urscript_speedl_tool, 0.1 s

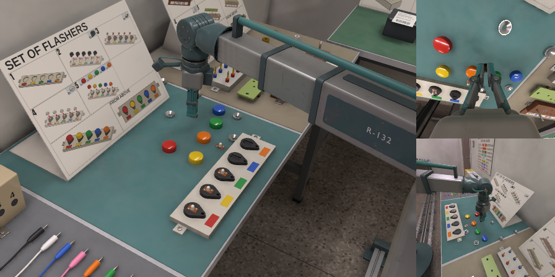R 4 709 984, 0 100 0, 15 0 99, 6. Camera 771, 4 63 77, 100 -6 0

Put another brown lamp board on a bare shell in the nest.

speedl(in_tool([-0.229, -0.052, 0.002, 0.00, 0.01, 0.52]), a=5)
rq_move(255)
